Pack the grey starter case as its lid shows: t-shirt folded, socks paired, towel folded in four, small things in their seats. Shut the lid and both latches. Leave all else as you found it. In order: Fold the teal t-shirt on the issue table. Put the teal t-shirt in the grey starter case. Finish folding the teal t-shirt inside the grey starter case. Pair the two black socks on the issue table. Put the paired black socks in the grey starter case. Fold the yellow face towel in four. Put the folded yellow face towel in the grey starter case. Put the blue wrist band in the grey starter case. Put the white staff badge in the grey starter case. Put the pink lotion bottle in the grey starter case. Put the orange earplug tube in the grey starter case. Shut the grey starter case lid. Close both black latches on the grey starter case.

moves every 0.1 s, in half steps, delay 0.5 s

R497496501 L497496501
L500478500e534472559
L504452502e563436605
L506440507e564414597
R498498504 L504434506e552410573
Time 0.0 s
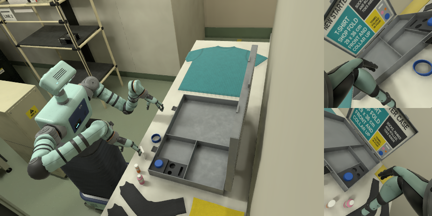C543 R420725418500600500596500473081t513490603i518589604m503590605e339682378 L443751517500600500404500526081t513510603i518411604m503410605e389768548

L504432502e544410557
L506432500e536412545
L506434500e527414535
L506434500e521416528
L504450502e513442516
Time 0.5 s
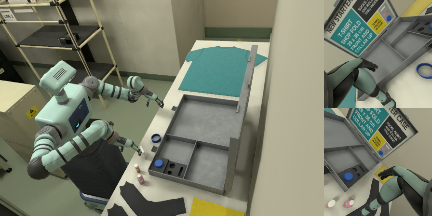C543 R420725419500600500596500473081t513490603i518589604m503590605e339681378 L445742517501600501403500526081t513510603i518411604m503410605e399756565

L499476502
hold
hold
hold
hold
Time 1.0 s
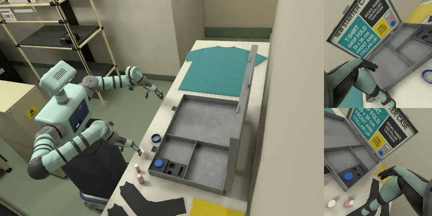C543 R420725418500600500596500473081t513490603i518589604m503590605e339682378 L447727517500600501404500526081t513510603i518411604m503410605e409731577

L497496501
L495494502
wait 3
Le497484512
Le495454535
L497494501e490434546
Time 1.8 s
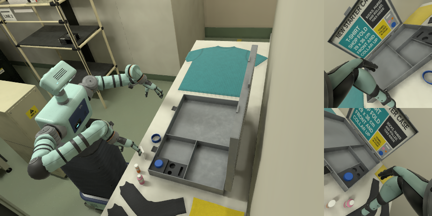C543 R420725419500600500596500473081t513490603i518589604m503590605e339682378 L447724517500600500404500526081t513510603i518411604m503410605e409727579

Le488424545
Le484420539
Le481422531
Le478420523
Le479424515
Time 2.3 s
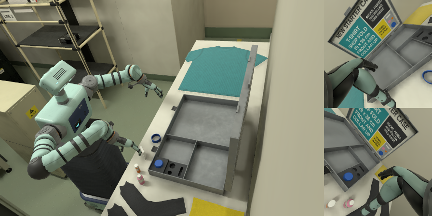C543 R420725419500600500596500473081t513490603i518589604m503590605e339681378 L447724517500600501404500526081t513510603i518411604m503410605e409722583

Le481432510
Re502500501 Le479436504
L498494499498500499500e477430497
Le478438495
L497494501e481450492
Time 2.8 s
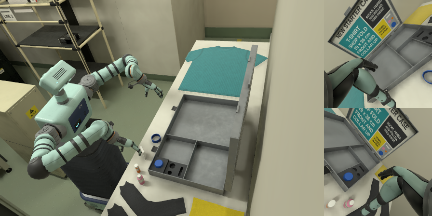C543 R420725419500600500596500473081t513490603i518589604m503590605e339681378 L447724517500600501404500526081t513510603i518411604m503410605e404700593

Le490470494
hold
hold
hold
hold
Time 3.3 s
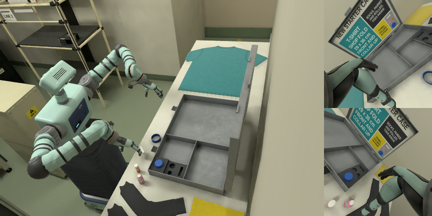C543 R420725419500600500596500473081t513490603i518589604m503590605e339681378 L447724517500600501404500526081t513510603i518411604m503410605e397681594

B500501500
B501505500
B501509499
B502514499
B502519499
B503523498
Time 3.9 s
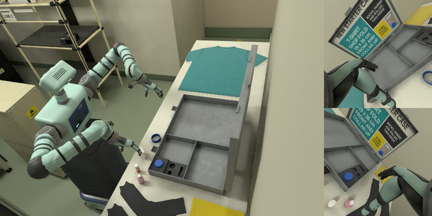C543 R420725419500600500596500473081t513490603i518589604m503590605e339681378 L447724517500600501404500526081t513510603i518411604m503410605e396677593

B504528498
B504532498
B504536497
B505540497
B506545497
